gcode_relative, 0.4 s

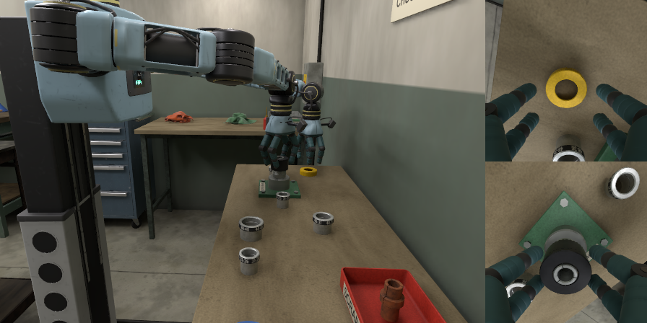R 473 114 96, 0 -1 -100, -78 -63 0, 47, tips 18 -31 130, 19 32 131, -19 32 131, -19 -32 131. L 597 273 61, 0 0 -100, 24 -97 0, 62, tips 19 39 131, 19 -39 131, -19 -39 131, -19 39 131. Base. Camera 345 -790 351, 2 96 -27, 100 -2 0

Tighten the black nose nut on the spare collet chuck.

T1 G91 G1 X0.2 Y0.2 Z0.3 A0.0 B0.2 C4.6 S47.6
T2 G91 G1 X0.0 Y0.0 Z0.0 A0.0 B0.0 C0.0 S62.2
